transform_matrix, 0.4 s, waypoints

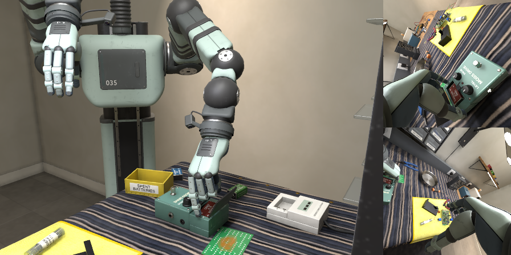R 555 -69 265, 0 0 -100, 100 0 0, 81, tips 13 -10 103, 18 89 104, 3 90 105, -11 90 102. L 627 172 54, -2 18 -98, -76 63 13, 48, tips 13 2 104, 12 -81 105, 5 -37 63, -9 -33 56. Camera 1171 50 348, -95 16 -26, 17 99 0
right matrix: 0.000 1.000 0.003 0.555 1.000 0.000 -0.003 -0.069 -0.003 0.003 -1.000 0.265; gripper: 0.081; thumb: 0.013 -0.010 0.103; index: 0.018 0.089 0.104; middle: 0.003 0.090 0.105; ring: -0.011 0.090 0.102
left matrix: -0.645 -0.764 -0.017 0.627 -0.754 0.632 0.182 0.172 -0.128 0.130 -0.983 0.054; gripper: 0.048; thumb: 0.013 0.002 0.104; index: 0.012 -0.081 0.105; middle: 0.005 -0.037 0.063; ring: -0.009 -0.033 0.056

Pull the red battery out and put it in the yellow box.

right matrix: 0.000 1.000 0.001 0.555 1.000 0.000 -0.003 -0.068 -0.003 0.001 -1.000 0.265
left matrix: -0.708 -0.706 -0.003 0.638 -0.695 0.696 0.182 0.167 -0.126 0.131 -0.983 0.044; gripper: 0.044; thumb: 0.013 -0.001 0.105; index: 0.012 -0.078 0.105; middle: 0.006 -0.037 0.063; ring: -0.009 -0.034 0.056
